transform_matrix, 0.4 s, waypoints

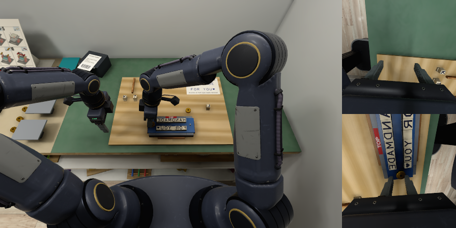R 399 90 877, -12 14 -98, -99 -2 12, 30. L 390 260 900, 0 0 -100, 100 0 0, 82. Base. Head 0 58. Camera 41 1 1496, 54 0 -84, 0 -100 0
right matrix: -0.001 -0.992 -0.124 0.399 -0.989 -0.017 0.145 0.090 -0.146 0.123 -0.982 0.877; gripper: 0.030
left matrix: -0.002 1.000 -0.001 0.390 1.000 0.002 -0.004 0.260 -0.004 -0.001 -1.000 0.900; gripper: 0.082
base: 0.000 0.000 0.000
head: 0.000 1.004

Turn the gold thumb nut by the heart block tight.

right matrix: -0.001 -0.993 -0.118 0.414 -0.990 -0.016 0.143 0.096 -0.144 0.117 -0.983 0.872; gripper: 0.029
left matrix: -0.009 1.000 -0.003 0.391 1.000 0.009 0.001 0.260 0.001 -0.003 -1.000 0.899
base: 0.000 0.001 0.001
